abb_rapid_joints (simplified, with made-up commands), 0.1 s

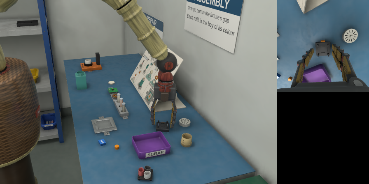R joints 0 56 21 66 0 36 103, 727 3 37, -1 0 -100, 98 -21 -1, 70. Torso joints 365. Base. Camera 505 -951 670, 10 89 -45, 99 -11 1
MoveAbsJ [-0.2,56.4,21.0,66.3,-0.2,36.2,102.6], v10, fine, tool0;
g_MoveTo 69.9;
Set_torso [365.5];
Set_base [0.0,0.0,0.0];

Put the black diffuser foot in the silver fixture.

MoveAbsJ [-0.2,57.2,21.2,65.9,-0.3,35.4,102.7], v80, fine, tool0;
Set_base [-0.1,0.0,0.0];
